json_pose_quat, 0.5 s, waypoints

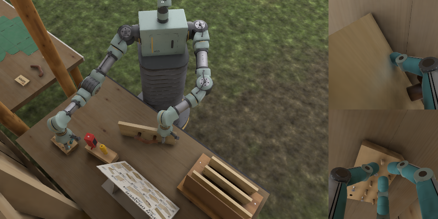R 550 -618 832, 6 -8 -99, 64 -76 10, 16, tips 0 -16 146, 14 8 146, -14 8 146. L 555 -42 821, 1 -1 -100, 96 -30 1, 11, tips 0 19 145, 4 -9 140, -5 -9 141. Base. Camera 1151 -135 2141, -51 7 -86, 11 99 2
{"right": {"position": [0.550, -0.618, 0.832], "rotation": [0.049, 0.938, 0.343, 0.014], "gripper": 0.016, "thumb": [0.000, -0.016, 0.146], "index": [0.014, 0.008, 0.146], "middle": [-0.014, 0.008, 0.146]}, "left": {"position": [0.555, -0.042, 0.821], "rotation": [0.006, 0.805, 0.593, 0.001], "gripper": 0.011, "thumb": [0.000, 0.019, 0.145], "index": [0.004, -0.009, 0.140], "middle": [-0.005, -0.009, 0.141]}, "base": [0.000, 0.000, 0.000]}

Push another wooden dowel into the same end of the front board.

{"right": {"position": [0.552, -0.617, 0.828], "rotation": [0.057, 0.938, 0.342, 0.019], "gripper": 0.014, "thumb": [0.000, -0.014, 0.146], "index": [0.012, 0.007, 0.146], "middle": [-0.012, 0.007, 0.146]}, "left": {"position": [0.552, -0.041, 0.804], "rotation": [0.000, 0.805, 0.593, -0.003], "gripper": 0.042, "thumb": [0.000, -0.024, 0.111], "index": [-0.028, 0.016, 0.098], "middle": [0.028, 0.016, 0.099]}}
